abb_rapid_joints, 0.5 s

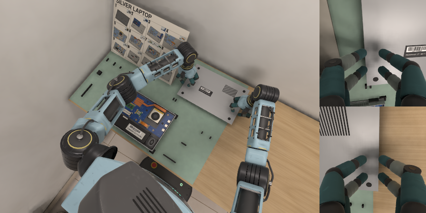R joints 50 4 -28 54 31 -96 110, 591 -122 45, 0 12 -99, 1 -99 -12, 20, tips 19 -18 131, 19 18 131, -19 18 131, -19 -18 131. L joints 59 20 -55 57 59 -88 117, 591 165 48, 0 -12 -99, 0 -99 12, 20, tips 19 18 131, 19 -18 131, -19 -18 131, -19 18 131. Torso joints 714. Base. Camera 163 -3 916, 25 23 -94, 56 -83 -5
T_ROB_R: MoveAbsJ [50.5,4.0,-27.9,53.6,30.5,-96.3,110.2], vmax, fine, tool0;
T_ROB_R: g_MoveTo 19.5;
T_ROB_R: Set_thumb [18.6,-17.9,130.8];
T_ROB_R: Set_index [18.6,17.8,130.8];
T_ROB_R: Set_middle [-18.6,17.6,130.6];
T_ROB_R: Set_ring [-18.6,-17.5,130.7];
T_ROB_L: MoveAbsJ [58.9,20.2,-54.7,56.9,59.4,-88.2,117.2], vmax, fine, tool0;
T_ROB_L: g_MoveTo 19.6;
T_ROB_L: Set_thumb [18.5,17.8,130.7];
T_ROB_L: Set_index [18.6,-18.1,130.8];
T_ROB_L: Set_middle [-18.6,-18.0,130.9];
T_ROB_L: Set_ring [-18.6,18.1,131.0];
Set_torso [713.5];
Set_base [0.0,0.0,0.0];

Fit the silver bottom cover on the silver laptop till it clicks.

T_ROB_R: MoveAbsJ [51.3,2.7,-28.5,50.4,30.2,-94.1,109.0], vmax, fine, tool0;
T_ROB_R: Set_thumb [18.6,-18.1,130.8];
T_ROB_R: Set_index [18.6,18.0,130.8];
T_ROB_R: Set_middle [-18.6,18.0,130.8];
T_ROB_R: Set_ring [-18.6,-17.9,130.8];
T_ROB_L: MoveAbsJ [57.9,19.9,-54.8,56.8,58.8,-87.1,118.1], vmax, fine, tool0;
T_ROB_L: g_MoveTo 19.3;
T_ROB_L: Set_thumb [18.5,18.0,130.8];
T_ROB_L: Set_index [18.6,-17.6,130.9];
T_ROB_L: Set_middle [-18.6,-18.3,131.0];
T_ROB_L: Set_ring [-18.6,18.3,130.7];
Set_base [0.0,0.1,0.0];
